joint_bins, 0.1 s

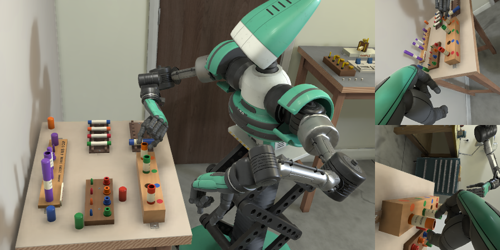R joints 60 46 -45 120 84 -57 -73, 486 -10 101, 67 34 -66, -43 90 3, 16, tips 15 25 124, 15 69 126, 6 43 70, -10 41 62, -22 40 56. L joints 95 68 -57 69 112 -97 -72, 526 422 187, 18 3 -98, -23 97 -1, 14, tips 15 -26 125, 15 -67 126, 6 -43 74, -10 -40 66, -22 -39 59. Torso joints 220. Base. Camera 956 1001 843, -45 -73 -51, -88 47 9

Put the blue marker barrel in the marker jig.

136 125 129 123 133 118 142 46 128 128 128 128 128 128 128 128 128 128 128 128 128 128 129 128 128 128 128 128 128 128 37 128 128 128 128 128 128 128 128 128 128 128 128 128 128 128 128 128 128 128
